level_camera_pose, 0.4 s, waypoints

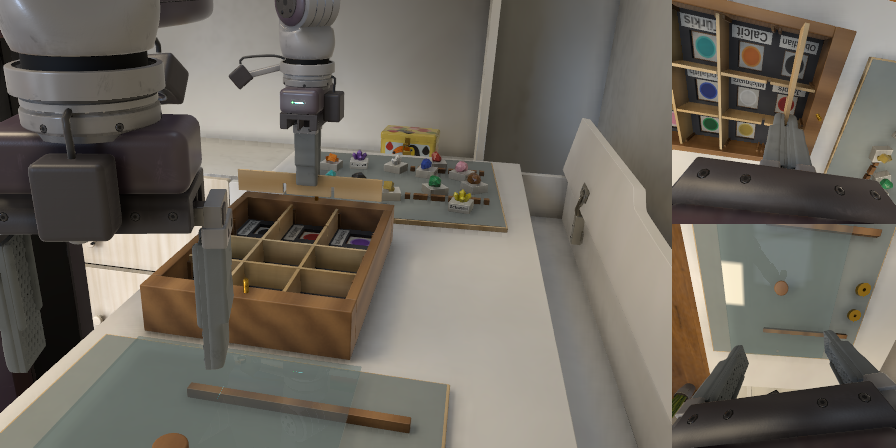R -116 190 298, 0 100 0, 100 0 6, 94. L -33 249 810, 1 100 0, 21 -1 98, 3. Base. Camera 361, 1 37 93, 100 -2 0
R471547325500600500600500506094 L492562452501600500521499598003 B500500500

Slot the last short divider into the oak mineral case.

R471547325500600500600500507094 L490565445505600498522501598000
